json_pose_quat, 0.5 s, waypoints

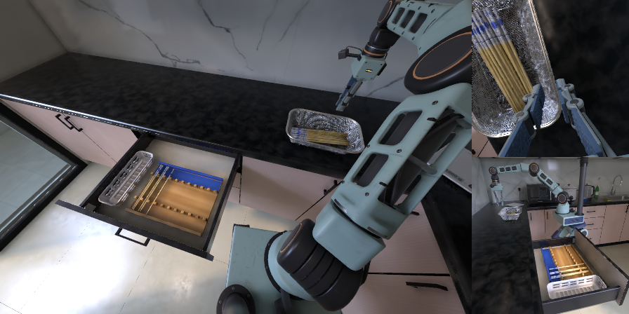R 603 -206 953, -1 0 -100, 98 -18 -1, 23. Base. Camera -8 145 1348, 58 8 -81, 14 -99 0
{"arm": {"position": [0.603, -0.206, 0.953], "rotation": [0.004, -0.766, -0.642, 0.002], "gripper": 0.023}, "base": [0.000, 0.000, 0.000]}

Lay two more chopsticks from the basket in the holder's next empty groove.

{"arm": {"position": [0.525, -0.153, 0.915], "rotation": [0.006, -0.721, -0.693, 0.003], "gripper": 0.032}}
